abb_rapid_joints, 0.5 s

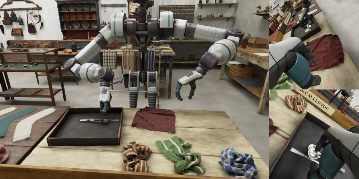R joints 40 49 -50 121 18 -75 58, 592 -184 851, 2 -1 -100, 100 0 2, 22, tips 24 29 134, 25 88 135, 8 54 93. L joints 72 75 -74 115 103 -52 -50, 527 302 955, 0 1 -100, -21 98 1, 41, tips 21 -27 153, 29 -89 155, 6 -88 155. Torso joints 533. Base. Camera 1575 115 1402, -93 -11 -36, -11 99 -2
T_ROB_R: MoveAbsJ [40.3,48.6,-50.1,120.8,18.4,-74.7,58.3], vmax, fine, tool0;
T_ROB_R: g_MoveTo 21.8;
T_ROB_R: Set_thumb [23.9,29.1,133.5];
T_ROB_R: Set_index [25.4,88.1,135.2];
T_ROB_R: Set_middle [8.5,54.5,92.8];
T_ROB_L: MoveAbsJ [71.7,75.3,-73.7,114.8,103.4,-52.2,-50.2], vmax, fine, tool0;
T_ROB_L: g_MoveTo 40.6;
T_ROB_L: Set_thumb [21.3,-27.4,153.1];
T_ROB_L: Set_index [29.5,-88.6,154.8];
T_ROB_L: Set_middle [5.7,-88.1,154.9];
Set_torso [533.0];
Set_base [0.0,0.0,0.0];

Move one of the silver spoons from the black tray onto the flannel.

T_ROB_R: MoveAbsJ [41.1,51.6,-47.4,117.9,23.6,-71.6,55.6], vmax, fine, tool0;
T_ROB_R: g_MoveTo 22.0;
T_ROB_R: Set_thumb [23.9,29.1,133.4];
T_ROB_R: Set_index [25.1,87.5,135.1];
T_ROB_R: Set_middle [8.5,54.8,93.1];
T_ROB_L: MoveAbsJ [71.7,75.3,-73.8,114.7,103.4,-52.2,-50.2], vmax, fine, tool0;
T_ROB_L: g_MoveTo 40.7;
T_ROB_L: Set_thumb [21.3,-27.3,153.1];
T_ROB_L: Set_index [29.4,-88.6,154.8];
T_ROB_L: Set_middle [5.7,-88.3,154.9];
Set_base [0.0,0.1,0.0];
